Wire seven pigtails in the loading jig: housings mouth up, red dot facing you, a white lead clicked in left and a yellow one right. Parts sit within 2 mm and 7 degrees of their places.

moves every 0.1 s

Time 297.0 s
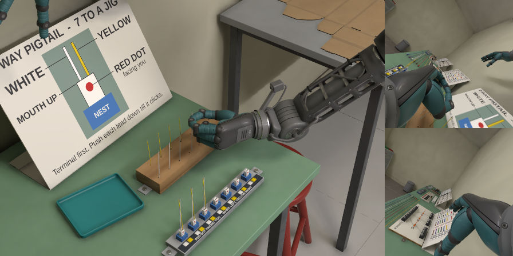C540 R418632475472591469439458433096t515488623i521606624m504606625r487607622e468654576 L493700495408501539538513591000t518460606i520450608m506455564r490458557e607642500

L519499470499500499500
L519500462498500498500m500500502r500500501
L519500457498499497500
L519499456499499497500
L517499459499499497500e512491482
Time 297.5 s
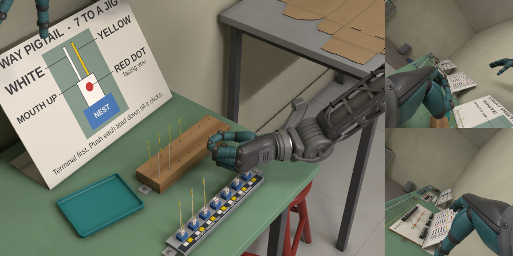C540 R418632475472591469439458433096t515488623i521606624m504606625r487607622e468654576 L502700475408505538538513591000t518460606i520450608m506455566r490458557e614638489

L514500463499499497500e509493484
L503501474e502499489
L493502484e496504492
L491501493500500500500e495505497
hold
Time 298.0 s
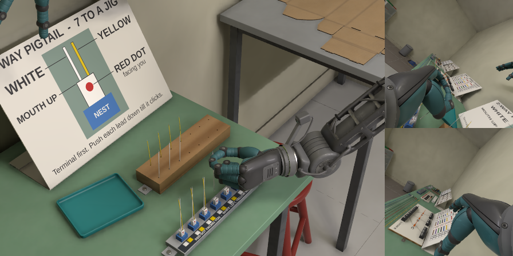C540 R418632475472591469439458433096t515488623i521606624m504606625r487607622e468654576 L502700465408508538538513591000t518460606i520450608m506455566r490458558e615638484

hold
hold
L499500500
hold
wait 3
L502503497
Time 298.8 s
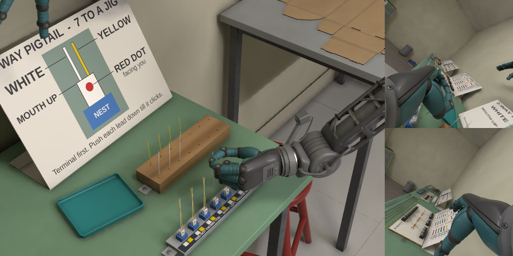C540 R418632475472591469439458433096t515488623i521606624m504606625r487607622e468654576 L502700465408508537538513592000t518460606i520450608m506455566r490458558e615638484

L503505494
L503505493
L502503495
L500503498
L498503499t500497499i500504497r500500501
